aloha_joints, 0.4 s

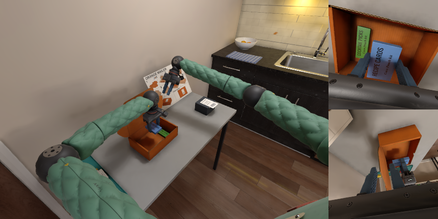R joints 79 18 -65 51 106 -95 -81, 1000 -54 229, -25 56 -79, -91 -41 1, 29. L joints 86 34 -94 93 -94 84 -98, 838 106 119, 0 0 -100, -39 92 0, 57. Torso joints 671. Base. Camera 130 330 816, 73 -31 -61, -41 -91 -4
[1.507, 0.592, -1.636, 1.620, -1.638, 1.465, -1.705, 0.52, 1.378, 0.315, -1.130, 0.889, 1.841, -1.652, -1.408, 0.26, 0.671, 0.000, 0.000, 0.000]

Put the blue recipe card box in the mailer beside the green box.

[1.435, 0.576, -1.664, 1.587, -1.698, 1.399, -1.712, 0.43, 1.378, 0.314, -1.130, 0.887, 1.841, -1.652, -1.409, 0.26, 0.671, 0.000, 0.000, 0.000]
